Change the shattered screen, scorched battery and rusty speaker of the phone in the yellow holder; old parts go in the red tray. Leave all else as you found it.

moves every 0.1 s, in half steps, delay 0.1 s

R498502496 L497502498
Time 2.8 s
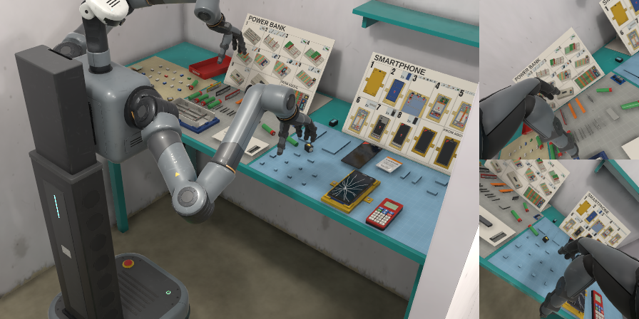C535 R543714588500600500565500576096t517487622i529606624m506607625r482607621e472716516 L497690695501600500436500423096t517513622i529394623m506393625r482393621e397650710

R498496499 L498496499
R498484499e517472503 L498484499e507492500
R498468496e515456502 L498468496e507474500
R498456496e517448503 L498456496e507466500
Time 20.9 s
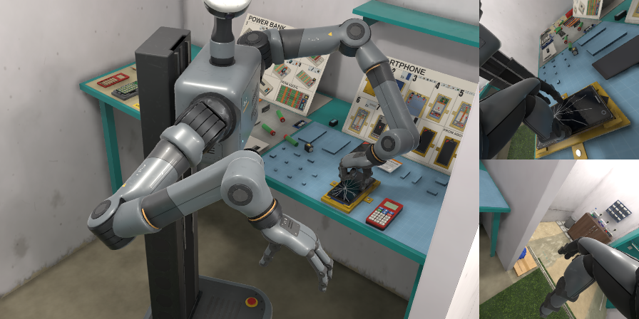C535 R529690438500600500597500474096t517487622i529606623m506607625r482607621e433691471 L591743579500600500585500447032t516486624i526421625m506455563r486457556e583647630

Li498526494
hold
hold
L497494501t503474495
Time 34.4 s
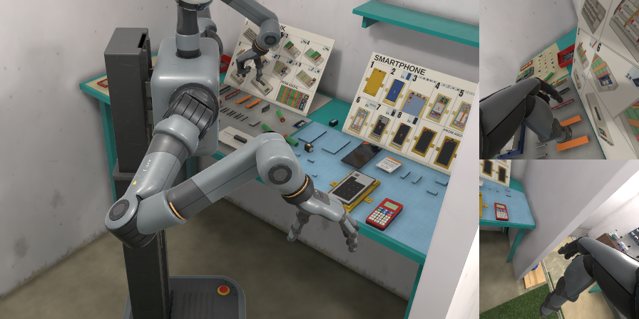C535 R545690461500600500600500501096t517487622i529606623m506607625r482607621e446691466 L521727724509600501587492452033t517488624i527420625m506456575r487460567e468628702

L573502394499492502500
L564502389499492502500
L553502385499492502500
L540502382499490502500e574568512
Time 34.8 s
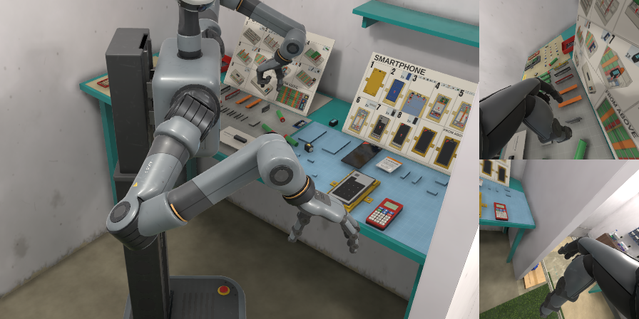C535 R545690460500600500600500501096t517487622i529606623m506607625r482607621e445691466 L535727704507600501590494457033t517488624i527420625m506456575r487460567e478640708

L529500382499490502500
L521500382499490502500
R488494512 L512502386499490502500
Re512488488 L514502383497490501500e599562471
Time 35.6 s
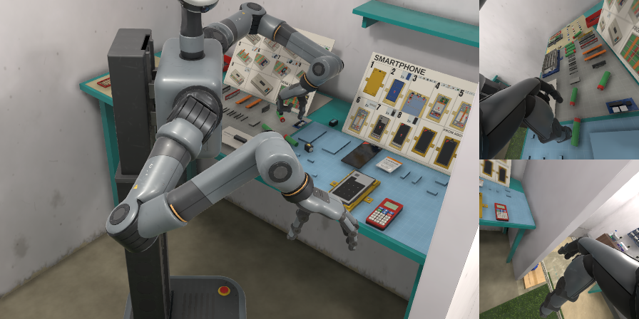C535 R545690461500600500600500501096t517487622i529606623m506607625r482607621e444691467 L551727648502600501596498472033t517488624i527420625m506456575r487460567e520661698

R496500500 L552500394499490502500e597514411
Re514488488 L544502407497492501500e579506415
L535502426497492501500e560504427
L525500447e539508446
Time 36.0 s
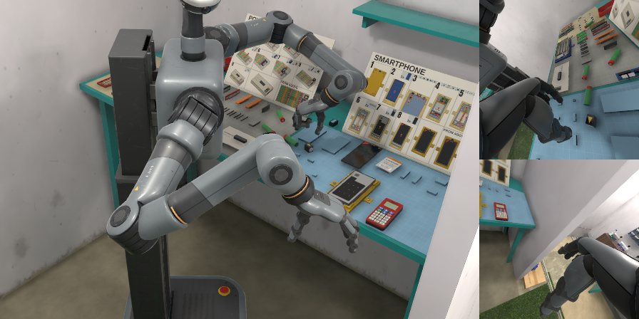C535 R545690461500600500600500501096t517487622i529606623m506607625r482607621e444691467 L561727627500600501598500478033t517488624i527420625m506456575r487460567e533661685

L512502472e521508468
L502502492
hold
hold
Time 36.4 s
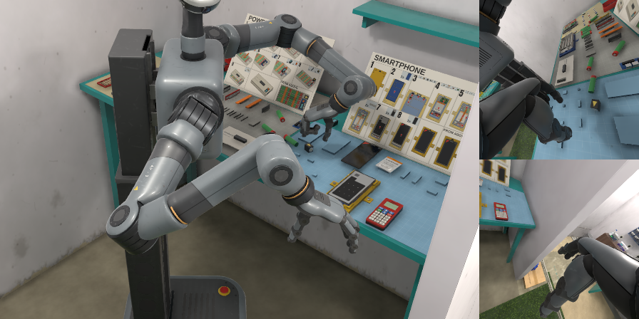C535 R545690460500600500600500501096t517487622i529606623m506607625r482607621e444691467 L565727620500600500598500481033t517488624i527420625m506456575r487460567e538662679

hold
hold
R500502500 L497502501 B501500495
L496502502500498500500 B506500483
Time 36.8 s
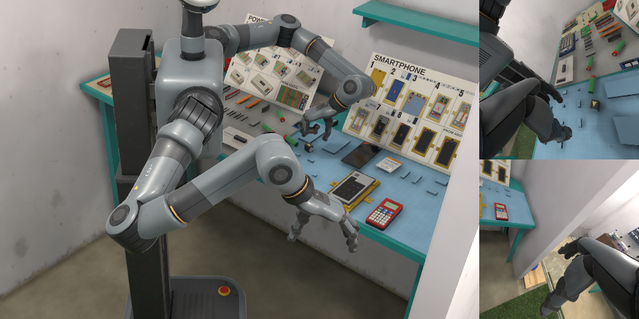C535 R545690460500600500600500501096t517487622i529606623m506607625r482607621e444691467 L565727620500600500598500481033t517488624i527420625m506456575r487460567e538662679

B513500466
R499504495 L500502496500500500500 B520499453
R498506492 L502502492 B524499446
B526499444
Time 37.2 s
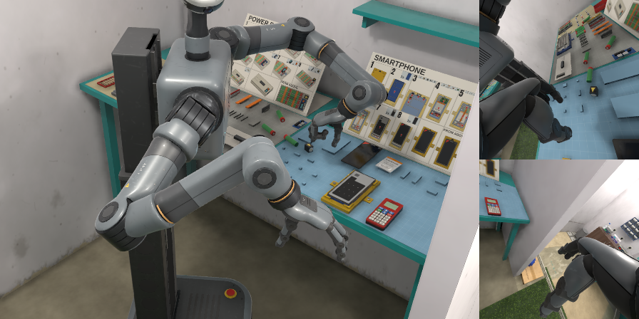C535 R535689450500600500599500488096t517487622i529606623m506607625r482607621e434691470 L576727606500600499595499469033t517488624i527420625m506456575r487460567e560662665

B526499444
B524500445
B520500453
L495500501 B514500465
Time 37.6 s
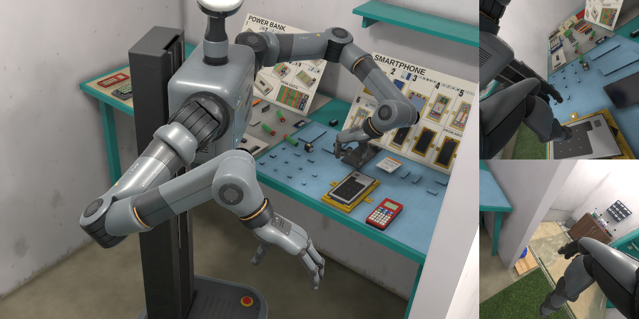C535 R523690438500600500596500473096t517487622i529606623m506607625r482607621e428691473 L588727585500600500589500454033t517488624i527420625m506456575r487460567e578662650

B507501478
R496500502
R497498505 L493500508
L496500507
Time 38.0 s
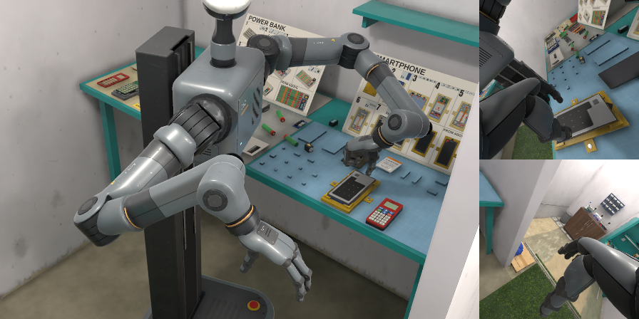C535 R518690434500600500594500467096t517487622i529606623m506607625r482607621e425691474 L592727577500600500586500449033t517488624i527420625m506456575r487460567e586662642

hold
hold
hold
hold
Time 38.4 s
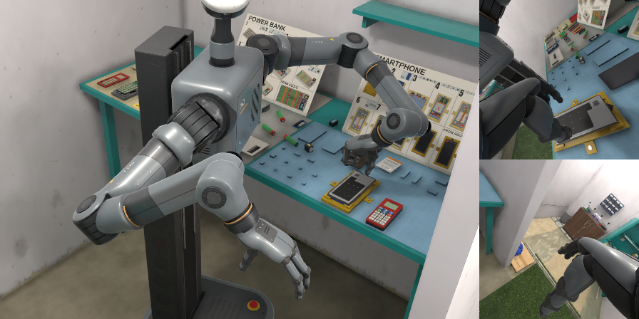C535 R518690434500600500594500466096t517487622i529606623m506607625r482607621e425691474 L592727577500600500586500449033t517488624i527420625m506456575r487460567e586662642

hold
hold
L497504501 B500500500
L496516502t500504500i500496500
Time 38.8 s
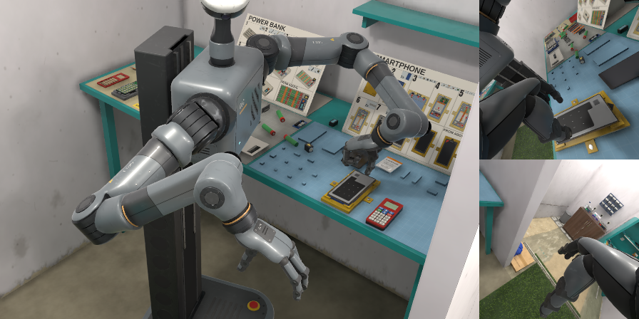C535 R517690434500600500594500466096t517487622i529606623m506607625r482607621e424691475 L592727577500600499586500448033t517488624i527420625m506456575r487460567e586662642

L494534506
L492548509
L494554510
L494548510
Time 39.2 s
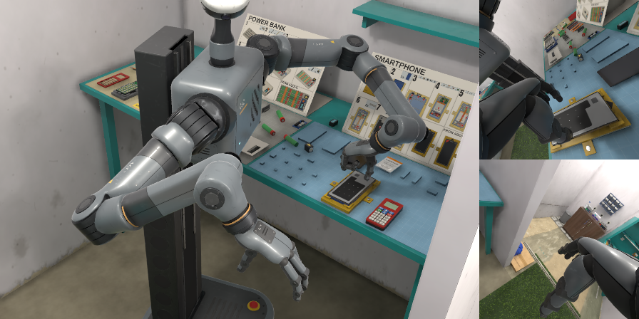C535 R517690434500600500594500466096t517487622i529606623m506607625r482607621e424691475 L591733578500600500586500448039t516491624i527416625m506456575r487460567e586664642

L494536506
L495520504
hold
hold
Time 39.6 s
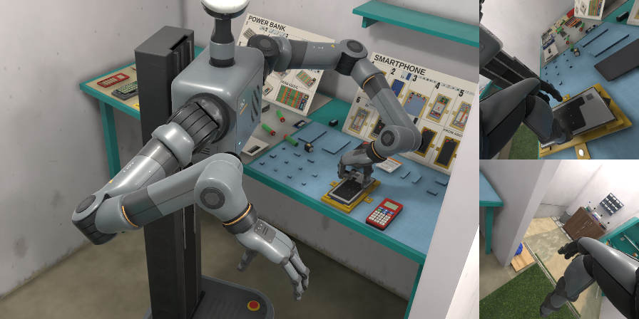C535 R517690434500600500594500466096t517487622i529606623m506607625r482607621e424691475 L590741579500600500586500448039t516491624i527416625m506456575r487460567e585668642

hold
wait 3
L498508499
L500516500502500501500
L499518502
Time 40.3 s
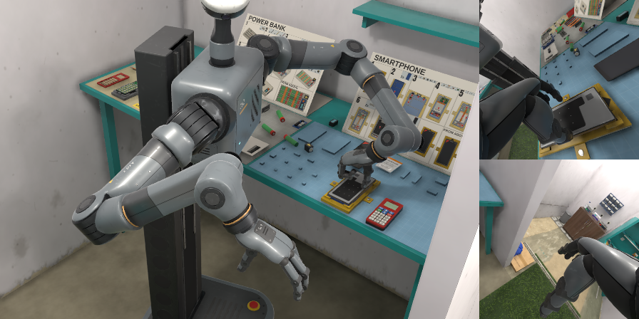C535 R517690434500600500594500466096t517487622i529606623m506607625r482607621e425691475 L591741579500600500586499448039t516492624i527416625m506456575r487460567e585668642

L499514502
L497510501
L497508501
hold
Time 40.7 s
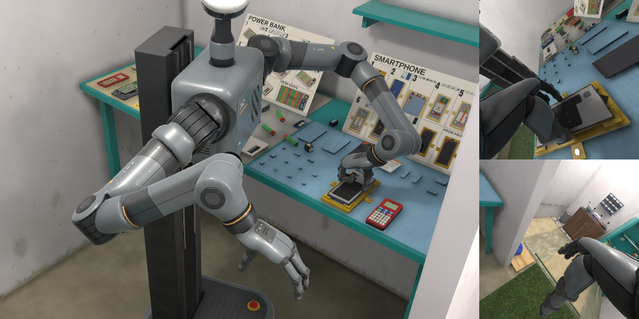C535 R517690434500600500594500466096t517487622i529606623m506607625r482607621e425691475 L591744579500600500586500448039t516492624i527416625m506456575r487460567e585669641

Li500501500
Lt501500500
hold
hold
Lt500496500i499506500
hold
hold
Lt500496500i499505500
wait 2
Li500501500
Lt500496500
hold
Lt500496500i500501500
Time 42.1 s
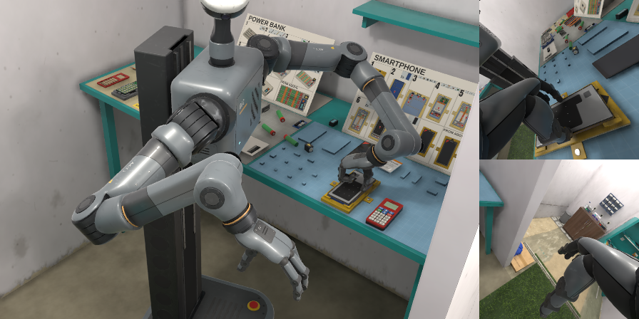C535 R517690434500600500594500466096t517487622i529606623m506607625r482607621e425691475 L591744579500600500586500448036t516489623i527417625m506456575r487460567e585669641

Lt500496500
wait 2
Lt501500500
Lt501489499i499513499m500500498r500500498
Lt502477496i498524496m500500497r500500497
Lt502468493i497533492m500500497r500500497
Lt503468493m500500497r500500497
Lm500500497r500500497
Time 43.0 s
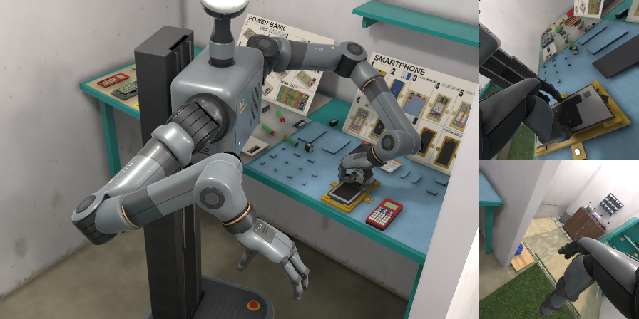C535 R517690434500600500594500466096t517487622i529606623m506607625r482607621e425691475 L591744579500600500586500448034t516487623i527418625m506456572r487460564e586669641

Lm500500497r500500497
L497506501m500500497r500500497
L497504501t503469493i498531493m500500497r500500497
L497502501t503470494i498530494m500500497
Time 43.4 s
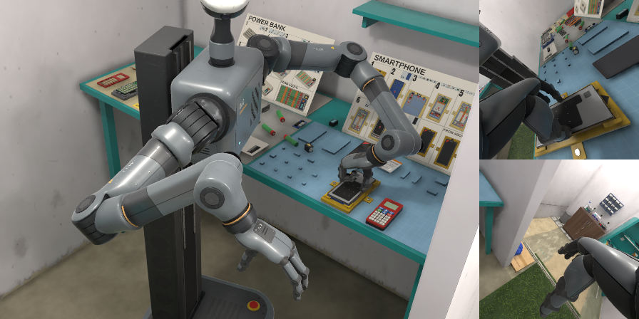C535 R517690434500600500594500466096t517487622i529606623m506607625r482607621e425691475 L591744579500600500586500449034t516487624i527418625m506456568r487460560e585669641

L497500501t503472494i498528494m500500497r500499498
Lt503473495i498527495m500500497r500499498
L497498501t502475495i498525495m500499498
Lt502476496i498524495r500499499
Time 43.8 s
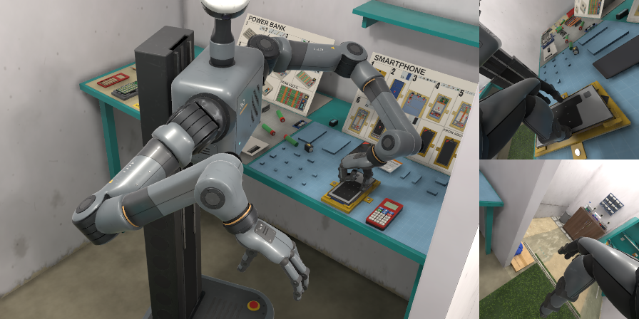C535 R517690434500600500594500466096t517487622i529606623m506607625r482607621e425691475 L591744579499600501586501449034t516487624i527419625m506455564r487458557e586669641

L497496501m500499499
Lt502477496i498523496r500499499
hold
L497494501
L497492501t502475496i498526495
Lt503474495i498527494
Lt503473495
hold
L496494500t503474495i498526494
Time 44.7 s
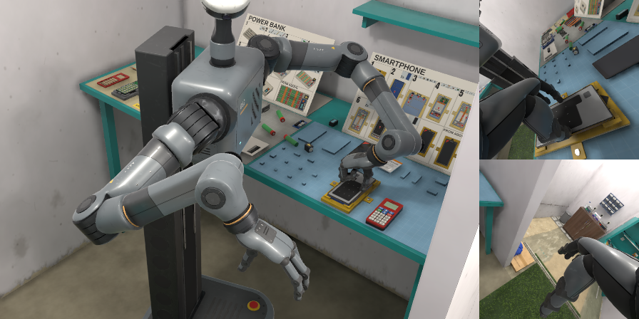C535 R518690434500600500594500466096t517487622i529606623m506607625r482607621e425691475 L591743579499600501586501449034t516487624i527419625m506455563r486457556e585669641

Lt503475496i498524495
L497492505t501508501i501492502m500501512r500502510
L498472515t499519503
L497470524m500501508r500501508
